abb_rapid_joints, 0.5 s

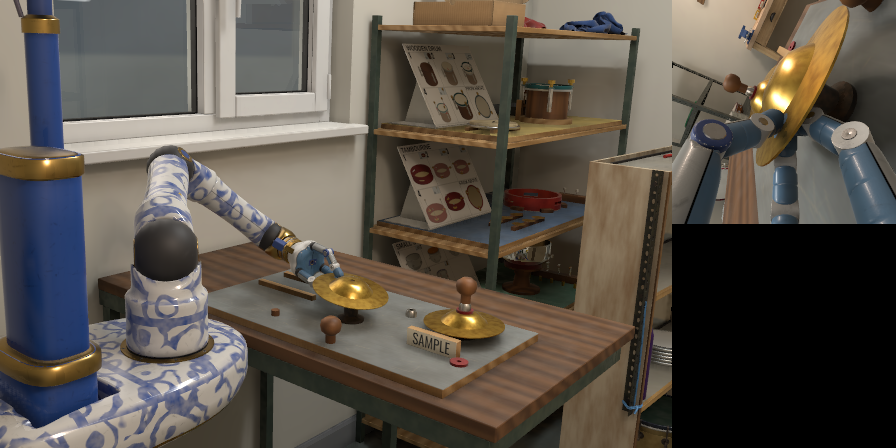R joints -55 71 -47 87 -24 82 -53, 487 -25 951, -18 -97 -14, 1 14 -99, 0, tips 0 -8 146, 5 4 145, -4 4 145. Torso joints 524. Base. Camera -712 -1019 1433, 75 62 -23, 65 -76 3
MoveAbsJ [-55.4,70.5,-47.3,87.0,-24.0,82.2,-52.7], vmax, fine, tool0;
g_MoveTo 0.0;
Set_thumb [0.0,-7.6,145.9];
Set_index [5.0,3.7,145.2];
Set_middle [-4.4,4.1,145.1];
Set_torso [523.6];
Set_base [0.0,0.0,0.0];

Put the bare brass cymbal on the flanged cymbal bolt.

MoveAbsJ [-55.7,70.4,-47.2,86.7,-23.9,82.9,-52.7], vmax, fine, tool0;
g_MoveTo 40.7;
Set_thumb [0.0,21.6,124.6];
Set_index [-27.3,-15.8,113.1];
Set_middle [27.7,-15.9,112.3];
